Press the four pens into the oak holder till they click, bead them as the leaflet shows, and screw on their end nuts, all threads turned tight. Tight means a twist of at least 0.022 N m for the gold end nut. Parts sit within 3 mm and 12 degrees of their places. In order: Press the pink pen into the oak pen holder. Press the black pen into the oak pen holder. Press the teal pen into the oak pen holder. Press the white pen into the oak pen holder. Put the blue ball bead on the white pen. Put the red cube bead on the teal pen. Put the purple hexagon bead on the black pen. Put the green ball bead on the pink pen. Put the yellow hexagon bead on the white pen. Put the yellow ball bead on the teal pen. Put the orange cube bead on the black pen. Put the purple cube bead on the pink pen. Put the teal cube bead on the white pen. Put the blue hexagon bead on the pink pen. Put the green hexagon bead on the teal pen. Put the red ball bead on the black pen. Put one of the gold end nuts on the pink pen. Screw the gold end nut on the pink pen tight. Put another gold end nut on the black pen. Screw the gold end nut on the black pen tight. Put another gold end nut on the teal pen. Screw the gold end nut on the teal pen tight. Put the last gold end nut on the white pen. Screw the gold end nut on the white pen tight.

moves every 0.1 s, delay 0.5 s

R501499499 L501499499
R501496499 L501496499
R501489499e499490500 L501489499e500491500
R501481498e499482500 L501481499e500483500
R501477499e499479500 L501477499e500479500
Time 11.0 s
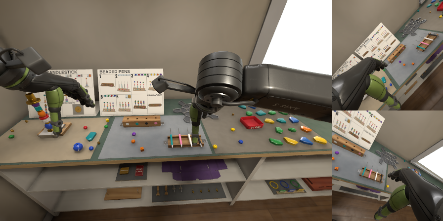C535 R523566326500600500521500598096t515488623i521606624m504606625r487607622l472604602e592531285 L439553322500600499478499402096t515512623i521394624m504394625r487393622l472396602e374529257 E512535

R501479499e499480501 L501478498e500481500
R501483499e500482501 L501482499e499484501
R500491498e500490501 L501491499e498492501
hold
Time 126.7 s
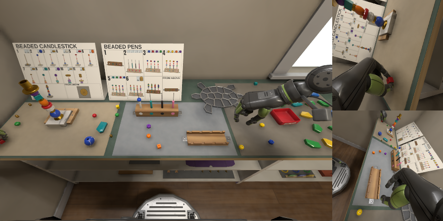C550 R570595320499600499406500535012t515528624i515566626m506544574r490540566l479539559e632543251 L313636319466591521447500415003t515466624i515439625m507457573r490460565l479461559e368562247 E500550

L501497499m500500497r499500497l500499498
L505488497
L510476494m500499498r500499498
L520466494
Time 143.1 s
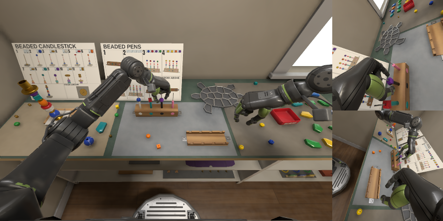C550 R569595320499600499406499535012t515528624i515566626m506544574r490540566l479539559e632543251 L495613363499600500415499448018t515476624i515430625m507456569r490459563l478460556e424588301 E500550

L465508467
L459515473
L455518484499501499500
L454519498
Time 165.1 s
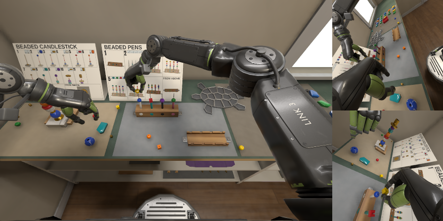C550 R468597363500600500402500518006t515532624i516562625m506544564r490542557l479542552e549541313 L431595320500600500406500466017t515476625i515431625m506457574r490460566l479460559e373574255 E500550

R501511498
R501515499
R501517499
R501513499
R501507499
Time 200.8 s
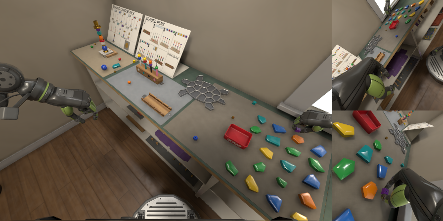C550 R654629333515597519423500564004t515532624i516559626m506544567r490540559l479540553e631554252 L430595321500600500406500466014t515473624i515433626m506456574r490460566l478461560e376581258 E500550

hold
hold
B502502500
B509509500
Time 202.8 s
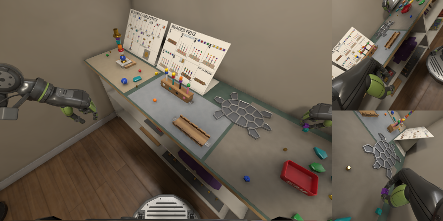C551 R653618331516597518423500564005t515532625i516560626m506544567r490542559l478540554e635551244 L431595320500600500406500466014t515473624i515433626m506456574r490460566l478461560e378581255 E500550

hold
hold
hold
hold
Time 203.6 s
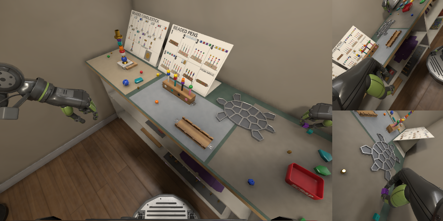C550 R652618332515597519423500564005t515532625i516560626m506544567r490542559l478540554e633551246 L430595321500600500406500466014t515473624i515433626m506456574r490460566l478461560e376582258 E500550

R455488520500497500500
R451488522500497500500
R451488522500497500500
R451488522500497500500
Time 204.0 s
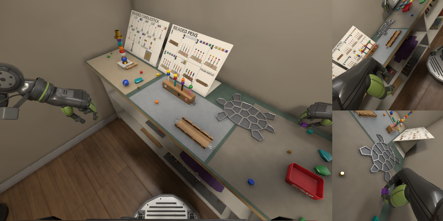C550 R649617333515597519423500564005t515532625i516560626m506544567r490542559l478540554e633551246 L430595321500600500406500466014t515473624i515433626m506456574r490460566l478461560e376582258 E500550

R451488522500497500500
R451488521500497501500e495495523
R452488521501497501500e494494525
R452487522501497500500e490495527
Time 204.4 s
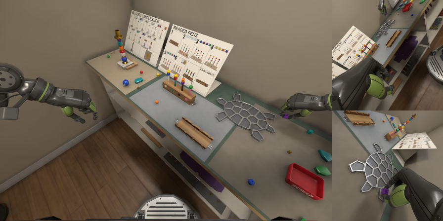C550 R630613342514597519420500560005t515532625i516560626m506544567r490542559l478540554e633550248 L430595321500600500406500466014t515473624i515433626m506456574r490460566l478461560e376582258 E500550

R452488522500497500500e488495529
R451488521500497500500e486493531
R452488521500497500500
R452488522
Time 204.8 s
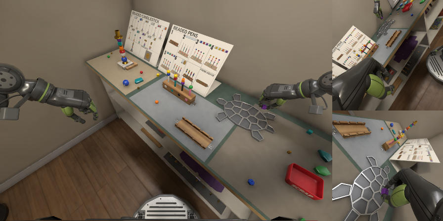C550 R609609352513597519417500556005t515532625i516560626m506544567r490542559l478540554e631550257 L430596321500600500406500466014t515473624i515433626m506456574r490460566l478461560e376582258 E500550

R452488522500498500500
R452488521500497501500
R453488521501497501500e474492531
R452488521501497500500e469489533
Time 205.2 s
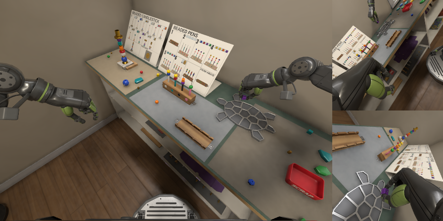C550 R587603362512597520415500552005t515532625i516560626m506544567r490542559l478540554e626547270 L430595321500600500406500466014t515473624i515433626m506456574r490460566l478461560e376581258 E500550

R452487522500497500500
R452488521500497500500
R453489521500497500500t501505499m500500501r500500501l501500501
R459494519501497500500
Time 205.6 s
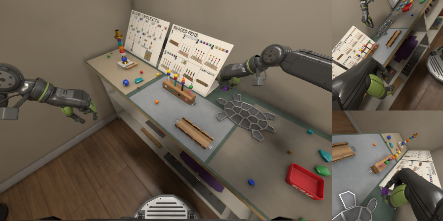C550 R566599372511597520413500549005t515532625i516560626m506544567r490542559l478540554e617544284 L430595321500600500406500466014t515473624i515433626m506456574r490460566l478461560e376581257 E500550

R467500514501498500500
R482505507
R495507502
Re498500501
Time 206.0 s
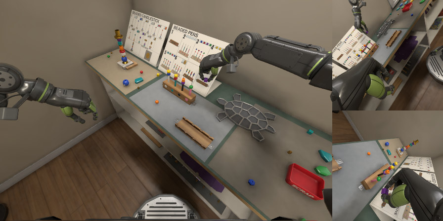C550 R545594382510597520411500545005t515532625i516560626m506544567r490542559l478540554e602541298 L430595320500600500406500466014t515473624i515433626m506456574r490460566l478461560e376581257 E500550

hold
hold
hold
hold
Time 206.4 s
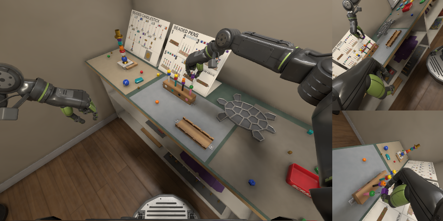C550 R533595388510597520410500543005t516532625i516560626m506544568r490542560l479540555e590542305 L430595320500600500406500466014t515473624i515433626m506456574r490460566l478461560e377581257 E500550

hold
R502500498
R503500498
hold
hold
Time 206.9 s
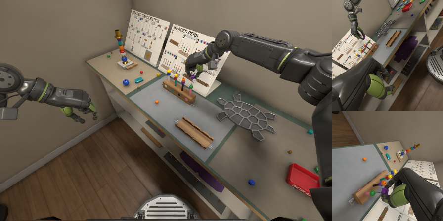C550 R533595388510597521410500543005t516532625i516560626m506544568r490542560l479540555e589542306 L430595320500600500406500466014t515473624i515433626m506456574r490460566l478461560e376581257 E500550

hold
R501500498
R500501497
R500501497
hold
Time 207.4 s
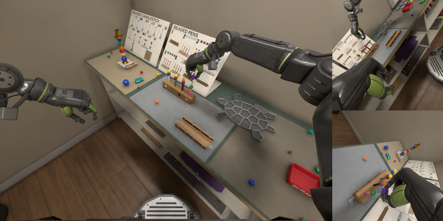C550 R533596388510597521410500543005t516532625i516560626m506544568r490542560l479540555e590542305 L430595320500600500406500466014t515473624i515433626m506456574r490460566l478461560e376581257 E500550

hold
R501501499
R501504499
R501507499
R501511499
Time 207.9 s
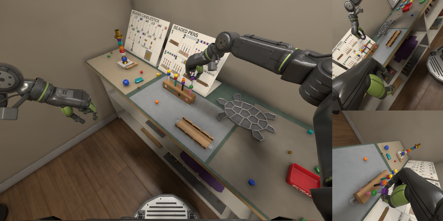C550 R533596387510597521410500543005t516532625i516560626m506544568r490542560l479540555e590542305 L430595320500600500406500466014t515473624i515433626m506456574r490460566l478461560e376581257 E500550

R501515499
R501517498
R501513498
R501506499
hold
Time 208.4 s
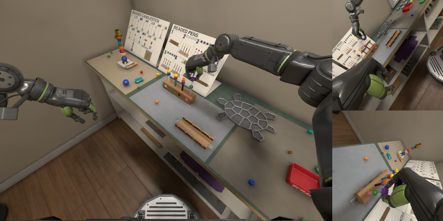C550 R533598387510597521410500543005t516532625i516560626m506544568r490542560l479540555e590543305 L430595320500600500406500466014t515473624i515433626m506456574r490460566l478461560e376581257 E500550

hold
hold
R501499499500501501500t499502499i500497499
R501499499500502501500t500501500i500499500
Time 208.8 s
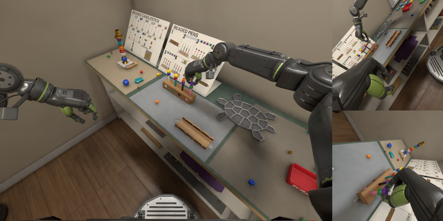C550 R533605387510597521410500543005t516532625i516560626m506544568r490542560l479540555e590547305 L430595320500600500406500466014t515473624i515433626m506456574r490460566l478461560e376581257 E500550

Rt500498500i500502500
R501499499500501500500t501496500i500504500
Rt500493500i499509499m500500502r500500501l500500501
Rt499495500i499507499r500499503l500499502
R500498498t499500500i499503500m500500502r500498503l500498503
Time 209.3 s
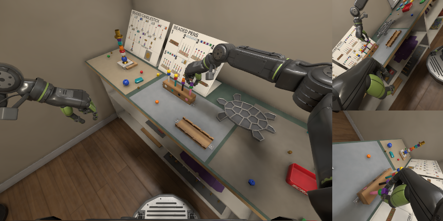C550 R533606387509597521410500543005t516532625i516560626m506544568r490542560l479540555e590548306 L430595320500600500406500466014t515473624i515433626m506456574r490460566l478461560e376581257 E500550

R500489498500499500500t499500500i500501500m500500502r500499503
R502478499501498499500m500500502l500500502e500487499
R513474494501499499500m500500502r500500502
R527475487501501499500m500500502l500500502
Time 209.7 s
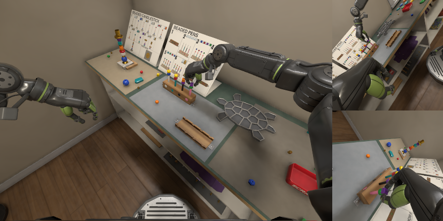C550 R533606387510597520411500545011t516528625i516564626m506544568r490542561l479540555e590547305 L430595320500600500406500466014t515473624i515433626m506456574r490460566l478461560e376581257 E500550

R540487481501503499500m500500502
R547500478501504499500r500500501
R549508478501504499500m500500502e535502472
R548509478501504499500e532502471
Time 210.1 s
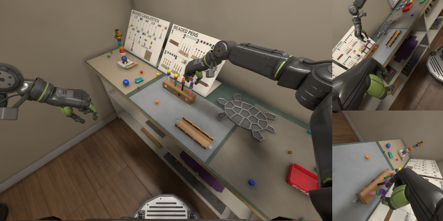C550 R533602387510597521410500544015t515526625i515568626m507544571r490540564l478539558e590545305 L430595320500600500406500466014t515473624i515433626m506456574r490460566l478461560e376581257 E500550

R547509478501504499500e530503469
R547509477501504499500e528506468
R548508478502505499500e525506468
R548509478502505499500e522506468
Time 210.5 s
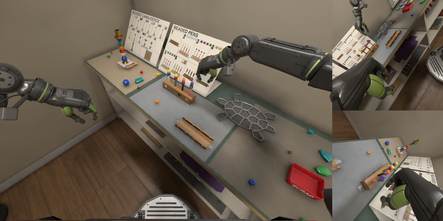C550 R549596380512597522412501547015t515526625i515568626m507544573r490540566l478539560e604541296 L430595320500600500406500466014t515473624i515433626m506456574r490460566l478461560e376581257 E500550

R548509478501504499500e520506466
R547509478501504499500
R547509478501504499500
R547508478501504499500
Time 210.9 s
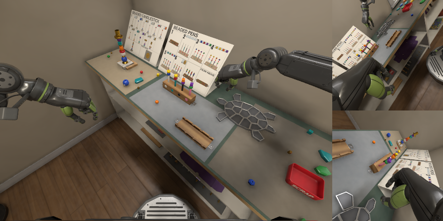C550 R570601371515596524415501552015t515526625i515568626m507543575r490540566l478539560e618543282 L430595320500600500406500466014t515473624i515433626m506456574r490460566l478461560e376581257 E500550

R547508478501504498500
R547508478501504498500
R548509478502504499500
R548509478502504499500
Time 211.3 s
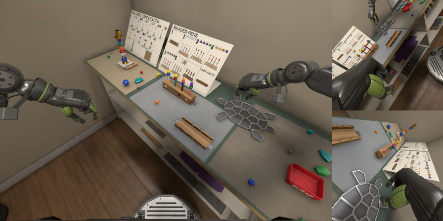C550 R591605362518595525419500558015t515526625i515568626m507543575r490540566l478539560e627546267 L430595321500600500406500466014t515473624i515433626m506456574r490460566l478461560e376581258 E500550

R547508478501504499500
R546508478501504499500
R547508478502504498500
R547508479502505498500
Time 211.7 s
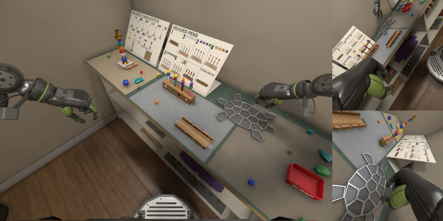C550 R612609352522594525422501563015t515526625i515568626m507543575r490540566l478539560e632549254 L430595321500600500406500466014t515473624i515433626m506456574r490460566l478461560e376582258 E500550

R547508478501505499500
R547509478501504499500
R545510480502504498500
R543513482502504498500
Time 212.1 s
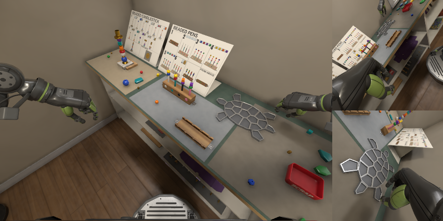C550 R634614343524593526426500568015t515526625i515568626m507543575r490540566l478539560e633550244 L430595321500600500406500466014t515473624i515433626m506456574r490460566l478461560e376582258 E500550

R532517490
R519519499
R509515504
R503510503
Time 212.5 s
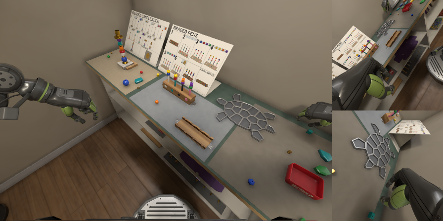C550 R655618333528592527431500573015t515526625i515568626m507543575r490540566l478539560e634550239 L430595321500600500406500466014t515473624i515433626m506456574r490460566l478461560e376582258 E500550

R500505501
hold
hold
hold
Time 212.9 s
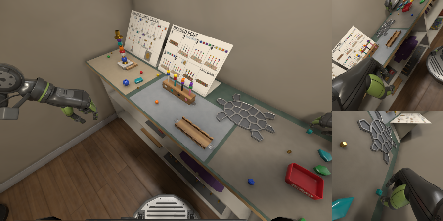C550 R670625329530591527434499575015t515526625i515568626m507543575r490540566l478539560e633552244 L430595321500600500406500466014t515473624i515433626m506456574r490460566l478461560e376582258 E500550

hold
R499498500
R498497500
hold
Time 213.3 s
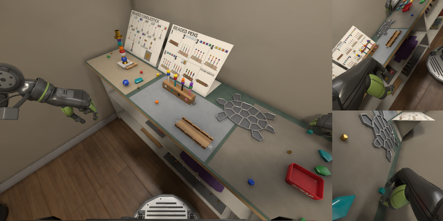C550 R671629330530591527434500575015t515526625i515568626m507543575r490540566l478539560e633554247 L430595321500600500406500466014t515473624i515433626m506456574r490460566l478461560e376582258 E500550

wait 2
R498502502
R497506504
R500510505
R503512505
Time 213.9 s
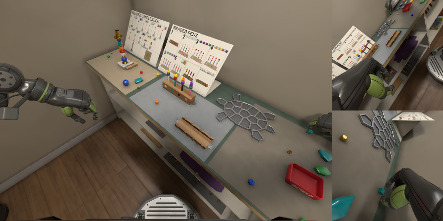C550 R671628330530591527434500575015t515526625i515568626m507543575r490540566l478539560e633554247 L430595321500600500406500466014t515473624i515433626m506456574r490460566l478461560e376582258 E500550

R502510503
R501506501
hold
hold
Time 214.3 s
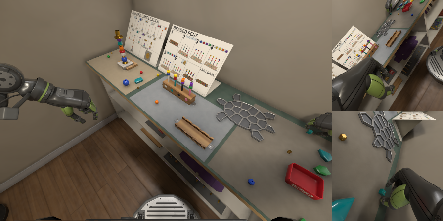C550 R670631331530591527434499575015t515526625i515568626m507543575r490540566l478539560e632554248 L430595321500600500406500466014t515473624i515433626m506456574r490460566l478461560e376582258 E500550

hold
hold
hold
Rt501506500i500495500
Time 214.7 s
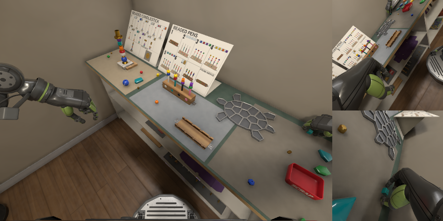C550 R671635333530591527434499575015t515526625i515568626m507543575r490540566l478539560e631557253 L430595321500600500406500466014t515473624i515433626m506456574r490460566l478461560e376582258 E500550

hold
Rt500507500i500494500
Rt500506500i500494500
Rt500506500i500494500
Rt501506500i501493500
Rt501504499i501495499
R500500499t501508497i501492497m500500497r500500498l501501498
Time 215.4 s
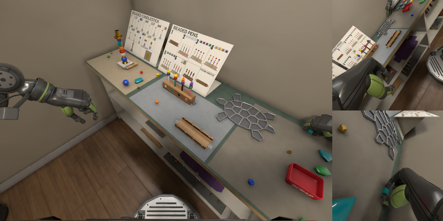C550 R672635333530591527434500575010t515529625i515565626m507543575r490540566l478539560e631557253 L430595321500600500406500466014t515473624i515433626m506456574r490460566l478461560e376582258 E500550

Rt501509497i501491497r500500497
Rt501510497i502490497m500500497l501501497
Rt501510497i502489497m500500497r500500497
Rm500500497r500500497l500500498
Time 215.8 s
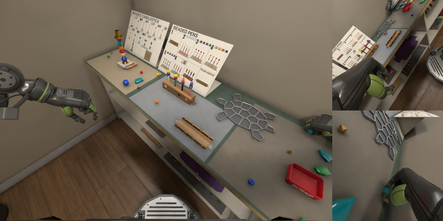C550 R671635333530591527434499575004t514533625i515561627m507544575r490540566l478539560e631557253 L430595321500600500406500466014t515473624i515433626m506456574r490460566l478461560e376582258 E500550

Rm500500497r500500497l500500498
R498494497m500500497r500500497l500500498
R494485495e504493483
R486472494t500508498i501491498m500500497r500501498l500501498e506488472
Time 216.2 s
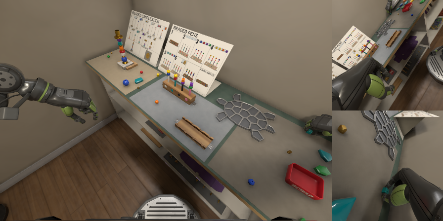C550 R672635333530591527434499575003t515534625i515561626m507544572r490540564l479540558e631557253 L430595321500600500406500466014t515473624i515433626m506456574r490460566l478461560e376582258 E500550

R477462492500499500500t500507498i501492498m500500499r499502499l500501499
R466464497500496500500r499501500
R456475504500493500500m500500501l500500501
R450485510500491500500r500500501
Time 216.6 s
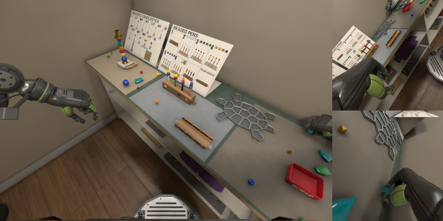C550 R671634332530591527434500575003t515534625i516560626m507544568r490540560l479540555e631557252 L430595321500600500406500466014t515473624i515433626m506456574r490460566l478461560e376582258 E500550

R449489513499491500500
R449491513499492501500
R449491512500492501500
R449491512500491500500
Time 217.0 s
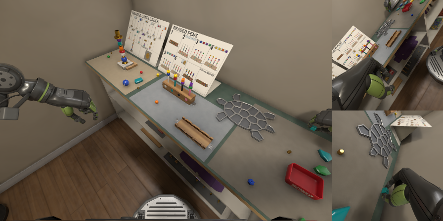C550 R662621331530591528432500573003t514534625i516560626m507544566r490541559l478541553e633551239 L430595321500600500406500466014t515473624i515433626m506456574r490460566l478461560e376582258 E500550

R449490513500491500500
R449490513500491501500
R449491513500491501500
R450491512500492500500
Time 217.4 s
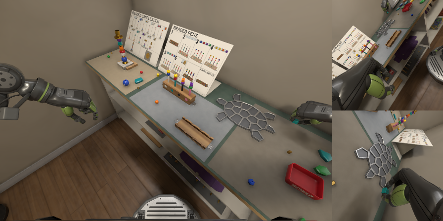C550 R640616336526592531423500564003t514534625i516560626m507544567r490541560l478541554e634550237 L430595321500600500406500466014t515473624i515433626m506456574r490460566l478461560e376582258 E500550

R450490512500492500500
R449490512500491501500t502507499m500500501r500500501e495502527
R449491512500491501500e494500528
R450491513500492500500
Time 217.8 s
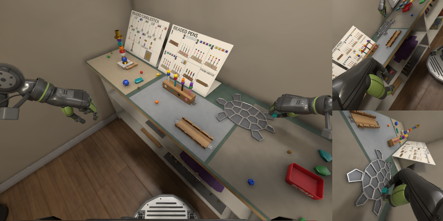C550 R617612342522592534415500553003t514534625i516560626m507544567r490541560l478541554e633551242 L430595321500600500406500466014t515473624i515433626m506456574r490460566l478461560e376582258 E500550

R450491512499492500500
R450490512500491500500
R450491512500491500500
R450491512500491500500e483499534
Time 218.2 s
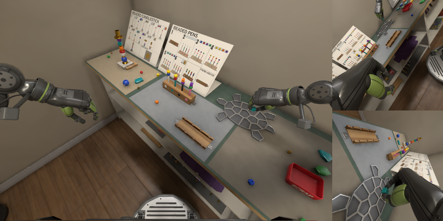C550 R595609348517592536409500542003t514534625i516560626m507544567r490541560l478541554e632553252 L430596321500600500406500466014t515473624i515433626m506456574r490460566l478461560e376582258 E500550

R450490512500492501500
R450490513500492501500
R450491512500491500500
R450491512501491500500
